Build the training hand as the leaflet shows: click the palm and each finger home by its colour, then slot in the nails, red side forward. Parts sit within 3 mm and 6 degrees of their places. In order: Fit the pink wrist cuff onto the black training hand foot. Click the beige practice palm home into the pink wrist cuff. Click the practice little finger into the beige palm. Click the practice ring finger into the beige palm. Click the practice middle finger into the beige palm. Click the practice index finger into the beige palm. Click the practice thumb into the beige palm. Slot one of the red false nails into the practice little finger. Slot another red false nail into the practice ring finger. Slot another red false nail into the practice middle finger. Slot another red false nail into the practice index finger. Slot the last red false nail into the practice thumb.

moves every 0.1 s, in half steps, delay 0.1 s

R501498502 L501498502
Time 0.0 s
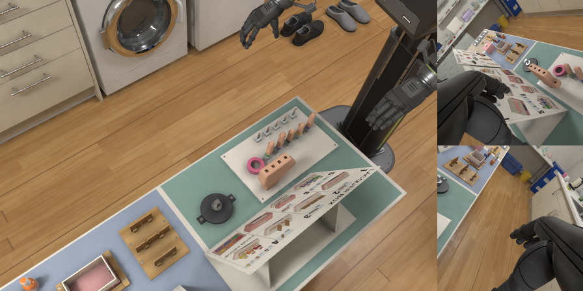C557 R540696463500600500409500458081t513490603i518589604m503590605r489590602l476588586e564638548 L612688394500600500591500542081t513510603i518411604m503410605r489410602l476412586e704661384

B500499501
B501496504
L501498504 B503492507
B505489510
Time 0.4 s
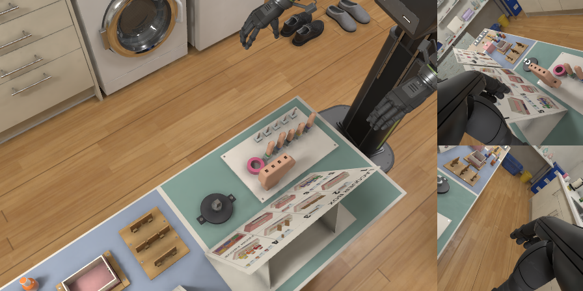C557 R540696462500600501410500457081t513490603i518589604m503590605r489590602l476588586e563638548 L612688394500600500590500543081t513510603i518411604m503410605r489410602l476412586e705661385

B507485514
B508481518
B509477521
B510474524
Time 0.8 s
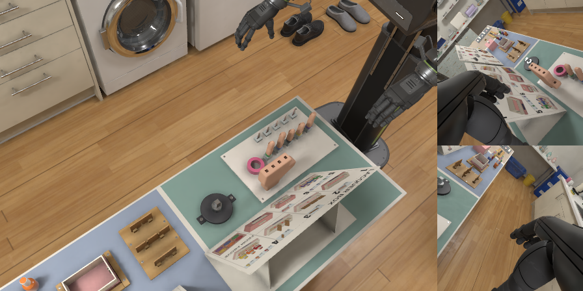C557 R536696461500600500412500453081t513490603i518589604m503590605r489590602l476588586e556638548 L611688396500600500588500547081t513510603i518411604m503410605r489410602l476412586e704661391

B512470528
B514467531
B516464534
B517461537
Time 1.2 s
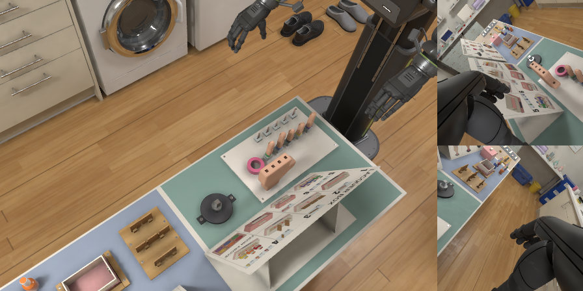C557 R531696459500600500416500445081t513490603i518589604m503590605r489590602l476588586e543638547 L611688401500600500584500555081t513510603i518411604m503410605r489410602l476412586e704661404

B518457540
B519454543
B521452545
B522450548
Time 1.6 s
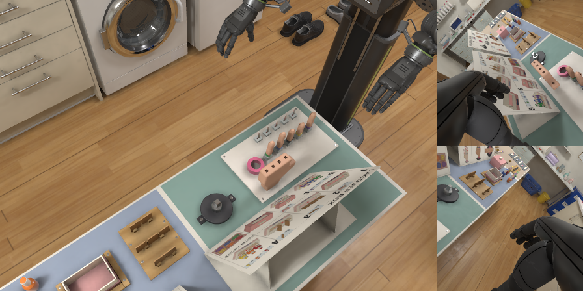C557 R522696455500600500424500435081t513490603i518589604m503590605r489590602l476588586e524638544 L610688408500600500576500565081t513510603i518411604m503410605r489410602l476412586e702661421

B523447550
B524445552
R499500504 B526443554
B527440556
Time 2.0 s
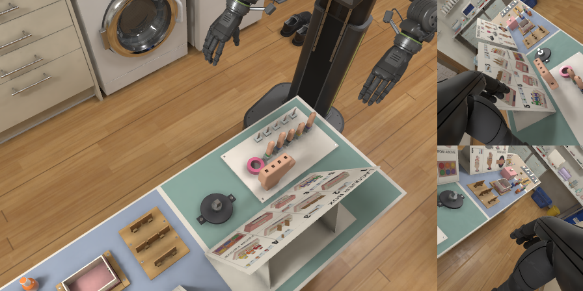C557 R513696449500600500435500424081t513490603i518589604m503590605r489590602l476588586e502638537 L607688416500600500565500576081t513510603i518411604m503410605r489410602l476412586e696661443

B527439558
B528438560
B529436561
B529435562
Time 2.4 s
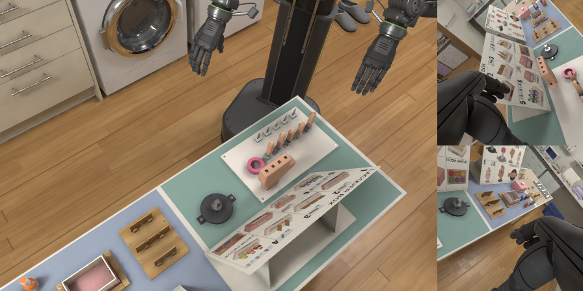C557 R504696440500600500450500413081t513490603i518589604m503590605r489590602l476588586e477638525 L602688424500600500550500587081t513510603i518411604m503410605r489410602l476412586e685661466

B530434563
B530433563
B530432564
B531432564
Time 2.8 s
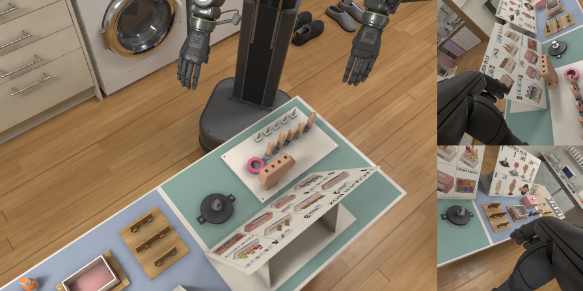C557 R496696428500600500468500405081t513490603i518589604m503590605r489590602l476588586e453638507 L595688432500600500532500595081t513510603i518411604m503410605r489410602l476412586e668661489

B531432564
B531433564
B531433565
B531433564
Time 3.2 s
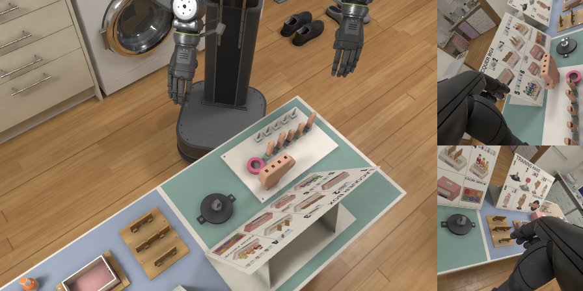C557 R490696415500600500487500401081t513490603i518589604m503590605r489590602l476588586e433638483 L586688438500600500513500599081t513510603i518411604m503410605r489410602l476412586e647661509

B530433563
B529434562
B529436561
B529437560
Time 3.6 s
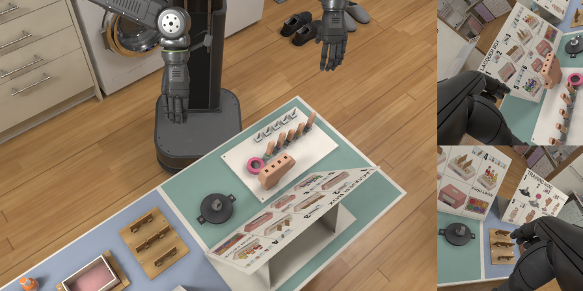C557 R487696401500600500507500400081t513490603i518589604m503590605r489590602l476588586e417638457 L577688443500600500493500600081t513510603i518411604m503410605r489410602l476412586e622661524

B528438559
B527440558
B526442556
B525443553
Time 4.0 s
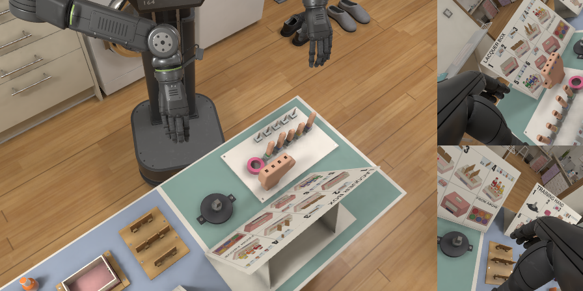C557 R487696388500600500524500403081t513490603i518589604m503590605r489590602l476588586e408638430 L568688445500600500475500597081t513510603i518411604m503410605r489410602l476412586e597661534

B523445551
B522448549
B522451547
B521453544
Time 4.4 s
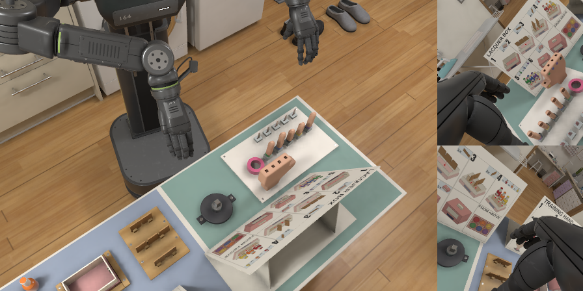C557 R488696377500600500539500408081t513490603i518589604m503590605r489590602l476588586e404638406 L559688446500600500461500592081t513510603i518411604m503410605r489410602l476412586e574661538

B519456541
B517459539
B516462536
B515465533
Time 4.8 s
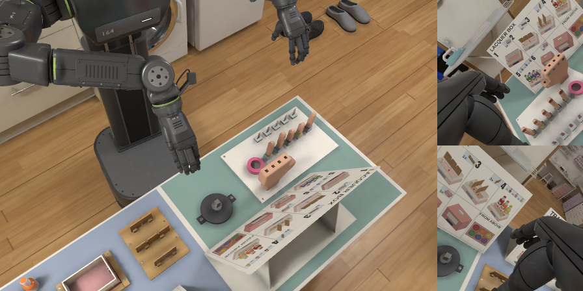C557 R491696368500600500551500414081t513490603i518589604m503590605r489590602l476588586e404638386 L553688446500600500449500586081t513510603i518411604m503410605r489410602l476412586e555661539

B513469529
B511472526
B510475523
B509479520
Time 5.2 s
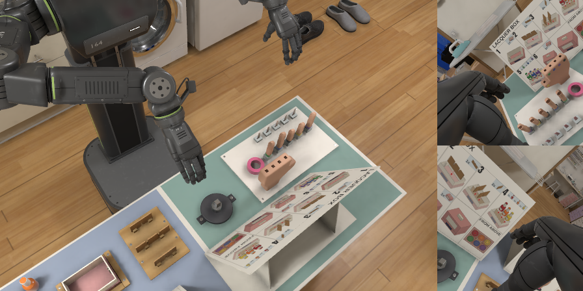C557 R493696362500600500558500418081t513490603i518589604m503590605r489590602l476588586e405638371 L548688445500600500442500581081t513510603i518411604m503410605r489410602l476412586e542661538

B507483516
B505486513
B504490509
B503494506
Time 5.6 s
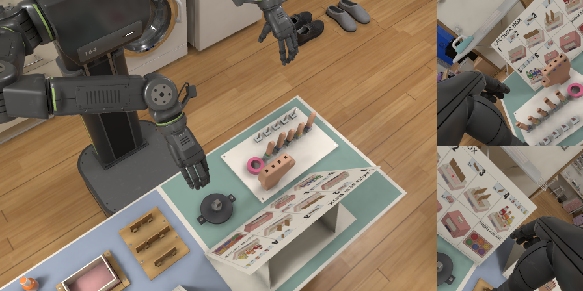C557 R495696359500600500562500421081t513490603i518589604m503590605r489590602l476588586e406638363 L546688444500600500438500579081t513510603i518411604m503410605r489410602l476412586e534661537

hold
hold
hold
hold
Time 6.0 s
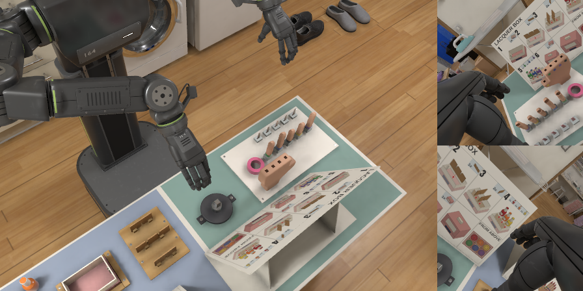C557 R495696359500600500562500422081t513490603i518589604m503590605r489590602l476588586e407638362 L546688445500600500438500578081t513510603i518411604m503410605r489410602l476412586e533661537

hold
hold
R496504499 L496502499
R498516501e502520500 L498516501e500516498
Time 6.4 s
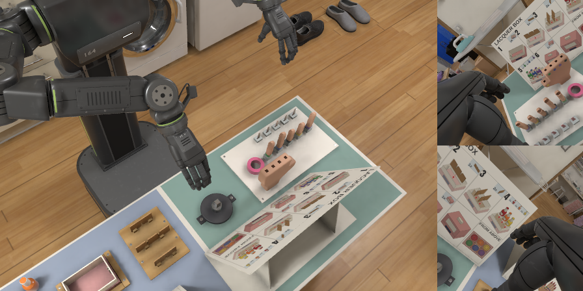C557 R495696359500600500562500422081t513490603i518589604m503590605r489590602l476588586e407638362 L545688444500600500438500578081t513510603i518411604m503410605r489410602l476412586e533661537

R498534501e502538500 L498534501e500534498
R498550501e502552500 L498550501e500550498
R496556499e502556499 L496558499e500554498
R496556499e502554499 L496556499e500552500
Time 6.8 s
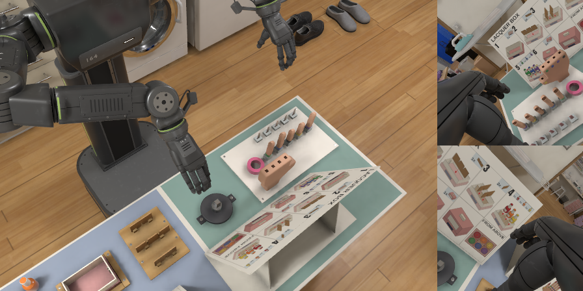C557 R495703359500600500562500422081t513490603i518589604m503590605r489590602l476588586e407644362 L546694445500600500438500578081t513510603i518411604m503410605r489410602l476412586e533666537

R496544499e500548500 L496544501e500544498
R498526501e501534502 L496526501e500530498
hold
L498500501
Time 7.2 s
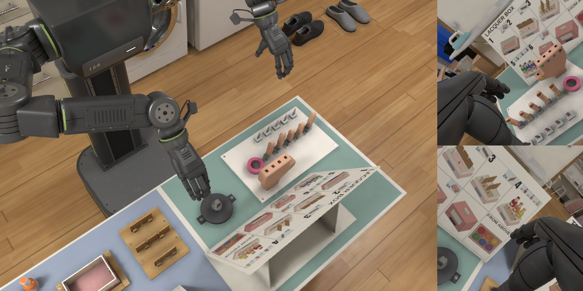C557 R495710359500600500562500422081t513490603i518589604m503590605r489590602l476588586e407652362 L545702445500600500438500578081t513510603i518411604m503410605r489410602l476412586e533675537

R496500501
hold
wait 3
Li501500500r500513501l500504502
Li502500500m501500500r500537494l502524506
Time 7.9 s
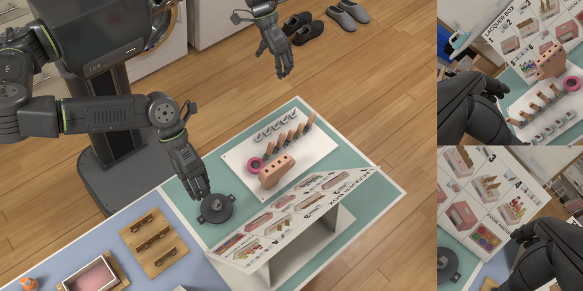C557 R495710359500600500562500422081t513490603i518589604m503590605r489590602l476588586e407652362 L546702445500600500438500578081t513510603i518411604m503410605r489410602l476412586e533675537

Lm502500500r502553471l505549493
Lr502540456l506550469
Lr502519464l504528462
Ll501507474
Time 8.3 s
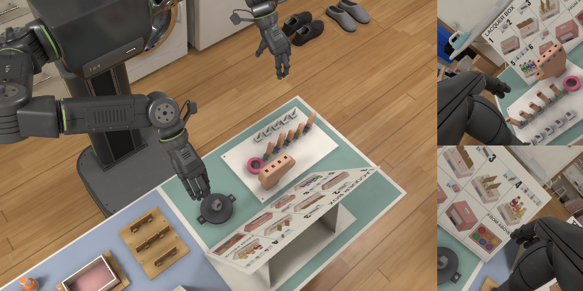C557 R495710359500600500562500422081t513490603i518589604m503590605r489590602l476588586e407653362 L546702445500600500438500578081t513510603i520411604m505410605r491464576l481461579e533675537

Lr500500497l500499489
Lr500499496
L498500500500502500500r500500498
L501504494504508499500r500500498l500500498
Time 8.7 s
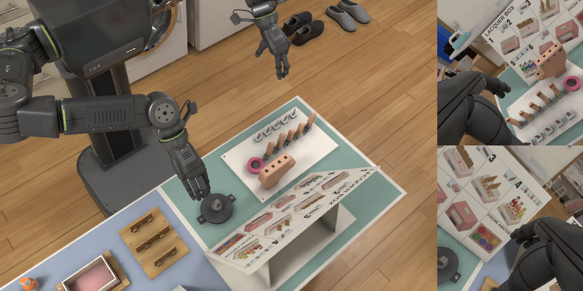C557 R495710359500600500562500422081t513490603i518589604m503590605r489590602l476588586e407653362 L546702445500600500438500578081t513511603i520411604m505410605r491466559l482467552e533675537

L508510485510520500500r500500499
L513516472514532501500e515470469
L516524457514544501500r500500499e521468456
L516534440514556501500e527468438
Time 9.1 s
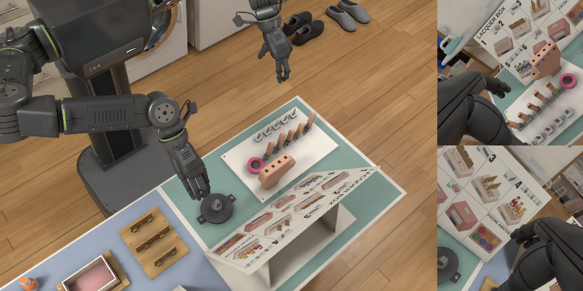C557 R495710359500600500562500422081t513490603i518589604m503590605r489590602l476588586e407652362 L547703442500600505446495584081t513511603i520411604m505410605r492466556l482467550e534672534

L514544423510562502500e530474423
L507554407501566502500e532490413
L499562397495566503500e532506405
L491566395488560506500e528520404
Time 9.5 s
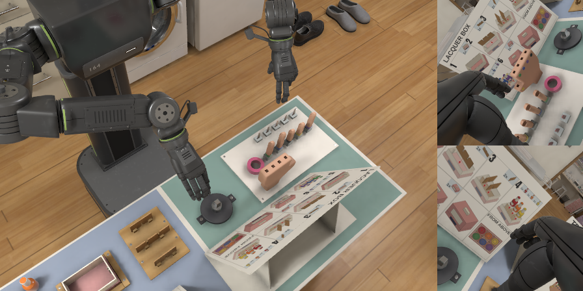C557 R495710359500600500562500422081t513490603i518589604m503590605r489590602l476588586e407652362 L550711430501599513479488597081t513511603i520411604m505410605r492467556l482467550e539667522

L488568403485552505500e523536417
L485562416483540504500
L486550437483530504500
L489532460487518503500
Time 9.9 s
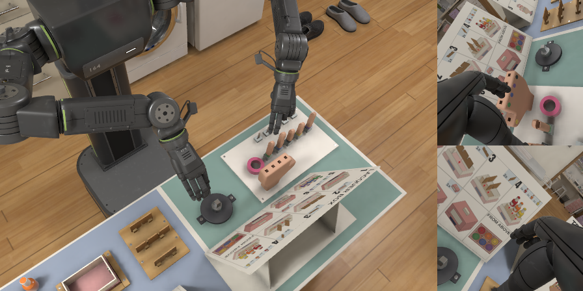C557 R495710359500600500562500422081t513490603i518589604m503590605r489590602l476588586e407652362 L549723413501600506513494599081t513511603i520411604m505410605r492467556l482467550e544672506

L492514482
L495504495
L496500499
hold
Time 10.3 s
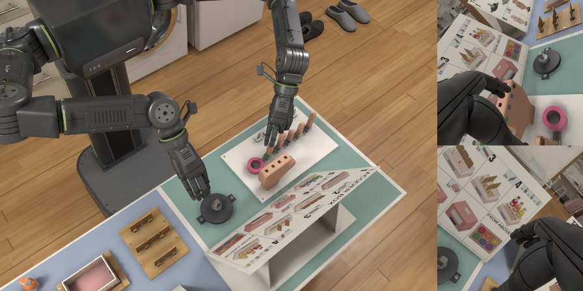C557 R495710359500600500562500422081t513490603i518589604m503590605r489590602l476588586e407652362 L548727407499600500520500598081t513511603i520411604m505410605r492467556l482467550e544674503

hold
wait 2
L494496501
hold
L496496501
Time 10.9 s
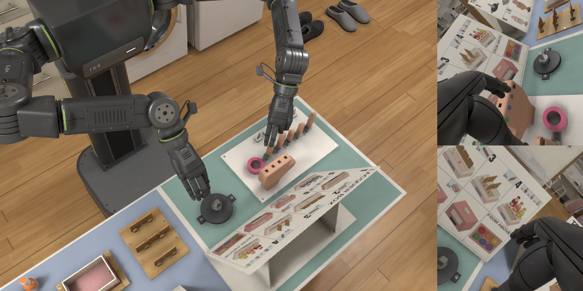C557 R495710359500600500562500422081t513490603i518589604m503590605r489590602l476588586e407652362 L548727407499600500520500598081t513511603i520411604m505410605r492467556l482467550e544674503

hold
hold
R475498492 L480502489t500495501i500508501m500505500
R449498482 L465512475
R417498468 L456540469500500498500i500507501m500505500
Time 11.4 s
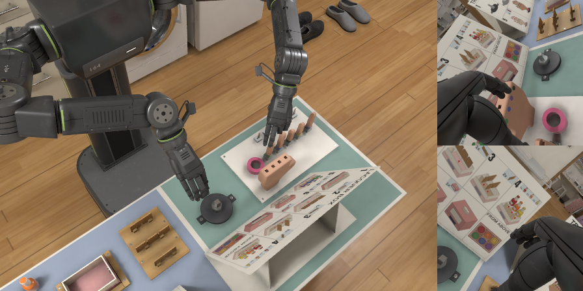C557 R493710358500600500562500422081t513490603i518589604m503590605r489590602l476588586e406652362 L546727406499600500520500598081t513508604i520416605m505413605r492467556l482467550e544674502

R396500460 L459570472t500494500i500503500m500505500
R387500455 L473594483t500496500i501500500m500501500
R383500454 L487600493t500486502i500506501m500506501r500500499l500500499
R383500456 L496586499498500500500t500499500i500501500m500502500r500499500l501500500
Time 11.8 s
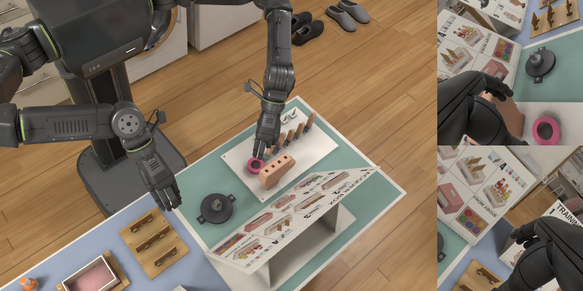C557 R476710351500600500562500422081t513490603i518589604m503590605r489590602l476588586e389653358 L541740401500600501520499598070t513502604i520420605m505417605r492467556l482467550e545677497

R383500456 L498564501t500489501i499505501m500506500r500500499
R383498456e383528516 L497536503t500505499i500497499m500500499r500500501l500500501
R381500454e388534523 Lm500499500
R381500454e390538530 Lm500498500
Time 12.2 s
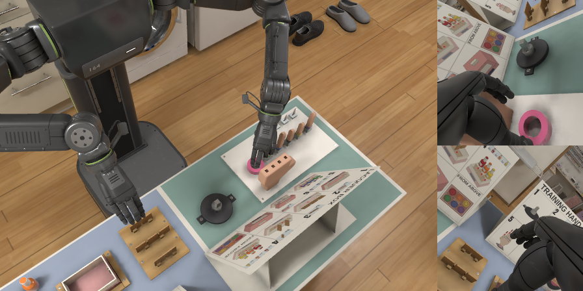C557 R456710343500600500562500422081t513490603i518589604m503590605r489590602l476588586e367658359 L540751402500600500520500598062t513496605i520422606m505422605r492466556l482467550e545683494

R381500454e395546535
R385498457e402546541 Lr500500499
R391500458
R409500467
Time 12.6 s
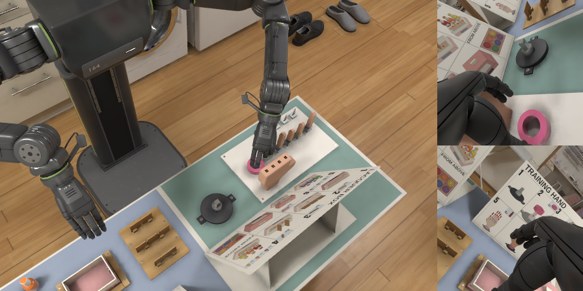C557 R435710335500600500562500422081t513490603i518589604m503590605r489590602l476588586e347666365 L540751402500600500520500598068t513501605i520420605m505420605r492466556l482467550e545683494

R432500474
R462498487
R482498496
hold
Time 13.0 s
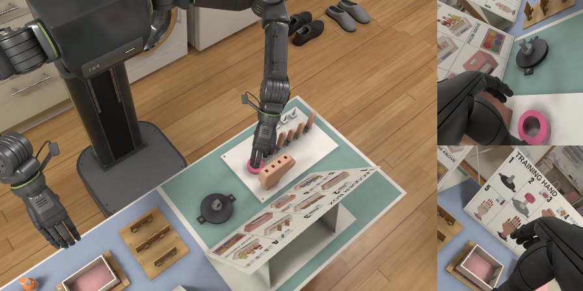C557 R424710330500600500562500422081t513490603i518589604m503590605r489590602l476588586e338672371 L540751402500600500520500598068t513501605i520420605m505420605r492466555l482467550e545683494

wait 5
R499498504 L501500502
hold
hold
hold
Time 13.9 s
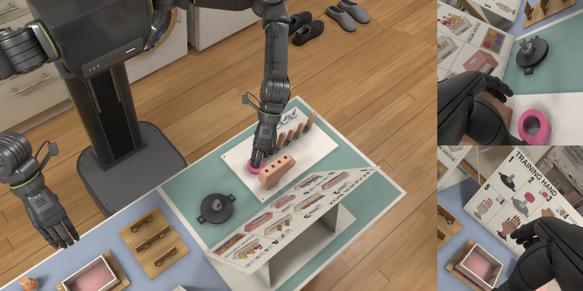C557 R424710330500600500562500422081t513490603i518589604m503590605r489590602l476588586e337673371 L541751402500600500520500598068t513501605i520420605m505420605r492466555l482467550e545683494

L502522499e499506485
L505544495e498516481
L505558495e498522475
L505560497
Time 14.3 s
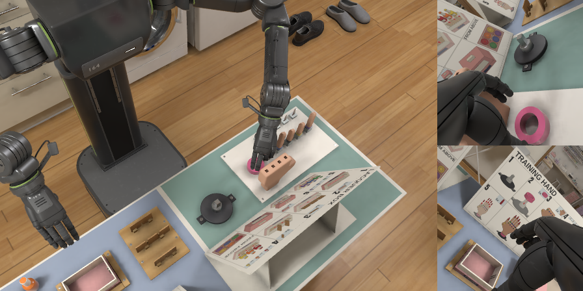C557 R424710330500600500562500422081t513490603i518589604m503590605r489590602l476588586e337673371 L541756401500600500520500598068t513501605i520420605m505420605r492466555l482467550e545684493

L500554498
L500546500
L498530501
hold
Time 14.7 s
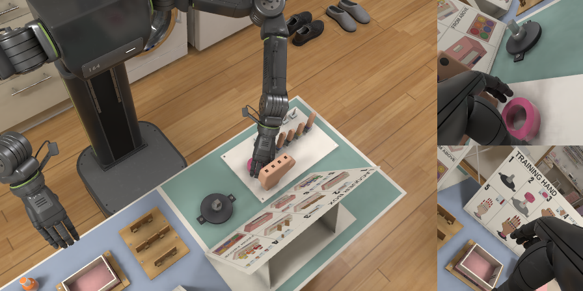C557 R424710330500600500562500422081t513490603i518589604m503590605r489590602l476588586e337673371 L542765400500600500520500598068t513501605i520420605m505420605r492466555l482467550e544689490

hold
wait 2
Lt500495500i500507500m500505500
Lt500489500i500512500m500511500
Lt500488500i500513500m500512500
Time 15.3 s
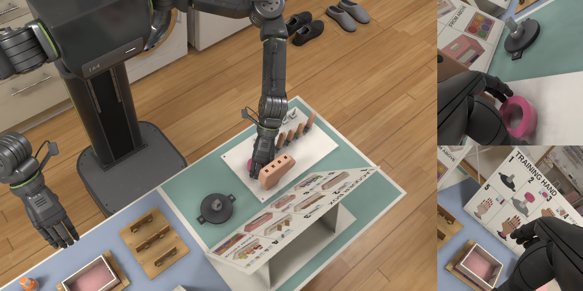C557 R424710330500600500562500422081t513490603i518589604m503590605r489590602l476588586e337673371 L541766400500600500520500598066t513500605i520422605m505421605r492466555l482467550e544690489

Lt500489500i500505500m500510500
Lt500501500
Lt500497500i500502500m500501500l500500499
Lt500491500i500505500m500503499r500500498l501500498
Lt500485499i499507500m500505499
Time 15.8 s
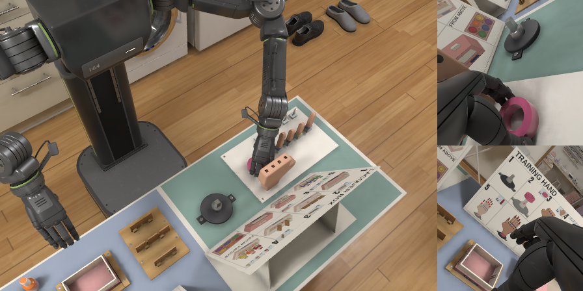C557 R424710330500600500562500422081t513490603i518589604m503590605r489590602l476588586e337673371 L542766400500600500520500598049t513493605i520432605m505432606r492466555l482467550e544690489

L500486502r500500497l501500498
L500462502t501486498i499508499m500507498l501500498
L500430502r500500498
L498400501r500500498l500500498e504456517
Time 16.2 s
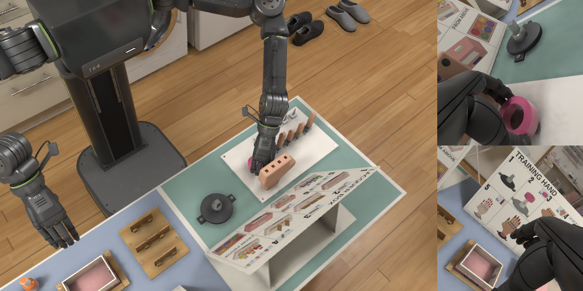C557 R424710330500600500562500422081t513490603i518589604m503590605r489590602l476588586e337673371 L542762400500600500520500598046t513491605i520432605m505432605r492467552l483467547e544689490

L494388501500496500500m500506499r500500498l500500498e504450517
L486394499500492500500e501450513
L480420497500482500500r500500498l500499498
L478452497500470500500
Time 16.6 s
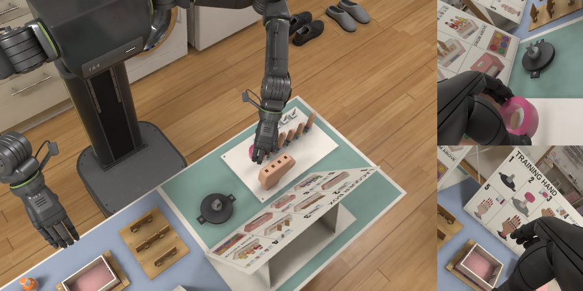C557 R424710330500600500562500422081t513490603i518589604m503590605r489590602l476588586e337673371 L540744400501600500517500599046t513491604i520433605m505432605r492467550l482467545e545680494

L476478497500462500500
L475492494500460500500r500499499l500499499
R500498502 L471498493500458502500
L469502493500458502500
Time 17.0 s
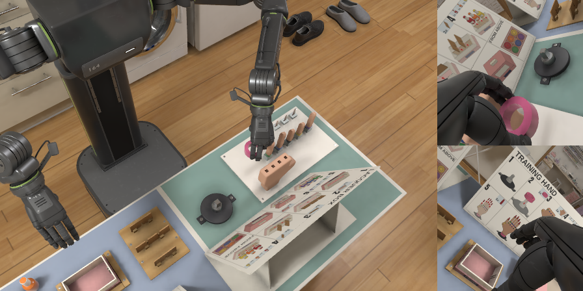C557 R424710330500600500562500422081t513490603i518589604m503590605r489590602l476588586e337673371 L536740399501600500495500600046t513491604i520433605m505432605r492466548l482466544e545676494

L467504492500456500500e499500471
L463508491500456500500r500499499l500499499e498502465
L464508488500456500500e496504456
L464508486498458500500
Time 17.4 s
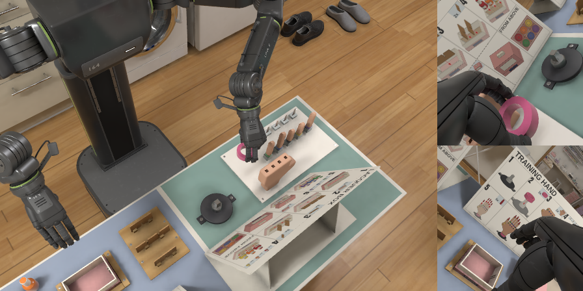C557 R424710330500600500562500422081t513490603i518589604m503590605r489590602l476588586e337672371 L531741397500600501469499595046t513491604i520433605m505432605r492465548l482465543e545676490

L467508482498458500500
L470506481498456500500r499499499
L467510466500462500500
L460514443500474500500
